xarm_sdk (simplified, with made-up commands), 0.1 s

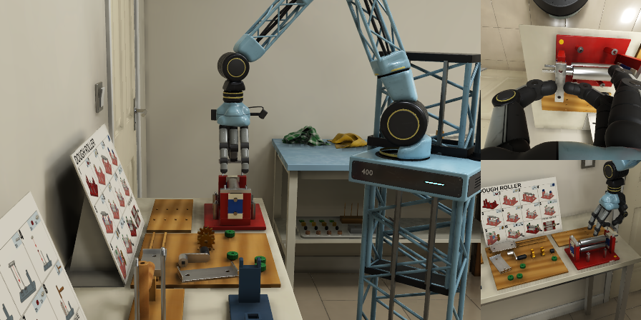R 395 -393 1017, -2 0 -100, 75 66 -1, 10, tips 0 -19 158, 30 94 176, 0 15 160, -30 94 176. Base. Camera 1805 712 1404, -78 -59 -21, -61 79 2
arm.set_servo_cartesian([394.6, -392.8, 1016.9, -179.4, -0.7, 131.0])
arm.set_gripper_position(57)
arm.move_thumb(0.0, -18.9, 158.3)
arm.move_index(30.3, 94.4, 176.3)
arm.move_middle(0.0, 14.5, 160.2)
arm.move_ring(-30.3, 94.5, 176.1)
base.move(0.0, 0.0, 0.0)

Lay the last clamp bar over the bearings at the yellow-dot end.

arm.set_servo_cartesian([394.6, -393.0, 1003.7, -179.2, -0.7, 131.1])
arm.set_gripper_position(0)
arm.move_thumb(0.0, -12.3, 154.9)
arm.move_index(30.3, 94.3, 176.3)
arm.move_middle(0.0, 4.4, 155.0)
arm.move_ring(-30.3, 94.4, 176.2)
base.move(-0.1, 0.0, 0.0)
